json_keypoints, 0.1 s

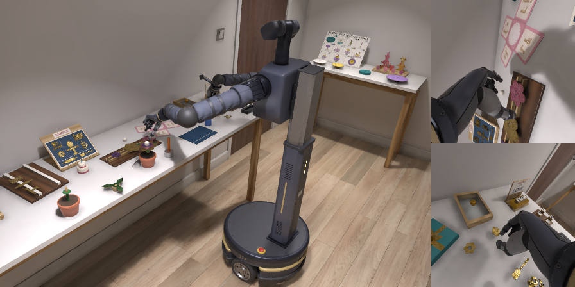R 596 -112 97, 26 19 -95, 55 -84 -2, 5, tips 15 33 124, 16 61 126, 6 44 75, -10 40 66, -21 39 59. L 593 399 64, 29 48 -83, -87 49 -2, 55, tips 15 1 125, 15 -94 126, 6 -44 74, -10 -40 66, -21 -39 60. Base. Camera -756 1600 1005, 52 -70 -49, -79 -61 4
{"right": {"points": [564.7, -134.2, 210.4, 589.0, -101.5, 96.9, 602.5, -122.3, 96.5], "thumb": [15.0, 32.7, 124.0], "index": [15.7, 61.3, 125.8], "middle": [6.2, 43.6, 74.6], "ring": [-9.5, 40.4, 66.0], "little": [-21.4, 39.3, 59.3]}, "left": {"points": [557.8, 341.7, 163.8, 559.8, 418.0, 63.8, 625.3, 380.8, 65.1], "thumb": [15.0, 1.4, 124.7], "index": [15.3, -94.2, 125.6], "middle": [6.3, -43.7, 74.0], "ring": [-9.9, -39.9, 65.8], "little": [-21.5, -39.1, 59.7]}, "base": [0.0, 0.0, 0.000]}

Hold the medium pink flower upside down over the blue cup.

{"right": {"points": [565.0, -134.0, 210.4, 589.3, -101.5, 96.8, 602.6, -122.0, 96.4], "index": [15.3, 61.9, 125.7], "middle": [6.2, 43.6, 74.7], "ring": [-9.6, 40.5, 66.1], "little": [-20.8, 39.2, 58.6]}, "left": {"points": [559.2, 341.4, 144.2, 563.0, 416.5, 44.2, 624.7, 381.5, 45.4], "thumb": [15.0, -1.9, 124.7], "index": [15.3, -90.5, 125.5], "middle": [6.3, -43.1, 73.9], "ring": [-10.1, -40.0, 65.5], "little": [-20.9, -39.1, 59.1]}}
